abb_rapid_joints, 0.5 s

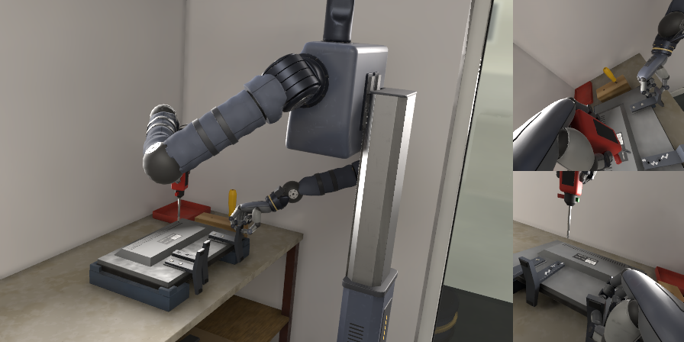R joints -21 29 -27 102 21 -14 26, 358 -113 127, 15 49 -86, 97 11 23, 1, tips 19 34 107, 19 55 109, 6 45 63, -10 43 56, -22 41 51. L joints 46 33 -58 102 69 -66 -22, 482 41 329, -1 -1 -100, -25 97 0, 36, tips 15 -22 124, 21 -73 126, 4 -73 125, -12 -70 122, -28 -69 109. Torso joints 927. Base. Camera -423 1335 794, 43 -86 -27, -88 -47 7
T_ROB_R: MoveAbsJ [-20.8,28.5,-26.6,102.2,21.0,-14.2,25.9], vmax, fine, tool0;
T_ROB_R: g_MoveTo 1.1;
T_ROB_R: Set_thumb [19.1,33.8,107.0];
T_ROB_R: Set_index [18.9,54.8,108.7];
T_ROB_R: Set_middle [6.4,45.1,63.0];
T_ROB_R: Set_ring [-9.9,42.8,55.9];
T_ROB_R: Set_little [-21.7,41.5,51.1];
T_ROB_L: MoveAbsJ [46.1,32.9,-57.7,102.1,69.2,-66.0,-21.6], vmax, fine, tool0;
T_ROB_L: g_MoveTo 36.1;
T_ROB_L: Set_thumb [15.0,-21.9,124.2];
T_ROB_L: Set_index [20.8,-72.8,125.6];
T_ROB_L: Set_middle [4.0,-73.3,125.1];
T_ROB_L: Set_ring [-12.4,-69.9,121.8];
T_ROB_L: Set_little [-27.9,-69.1,109.3];
Set_torso [926.9];
Set_base [0.0,0.0,0.0];

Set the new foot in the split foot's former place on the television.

T_ROB_R: MoveAbsJ [-20.6,28.2,-26.7,101.4,20.7,-13.7,25.6], vmax, fine, tool0;
T_ROB_R: g_MoveTo 0.0;
T_ROB_R: Set_thumb [20.9,51.2,96.7];
T_ROB_R: Set_index [22.0,38.3,97.2];
T_ROB_R: Set_middle [6.4,44.3,62.6];
T_ROB_R: Set_ring [-10.0,43.1,55.7];
T_ROB_R: Set_little [-21.1,40.7,51.7];
T_ROB_L: MoveAbsJ [46.2,33.0,-57.7,102.3,69.2,-66.1,-21.5], vmax, fine, tool0;
T_ROB_L: g_MoveTo 21.1;
T_ROB_L: Set_thumb [16.8,-50.9,115.2];
T_ROB_L: Set_index [20.3,-54.8,120.6];
T_ROB_L: Set_middle [4.3,-63.3,121.5];
T_ROB_L: Set_ring [-11.4,-65.9,120.8];
T_ROB_L: Set_little [-27.8,-68.9,109.3];
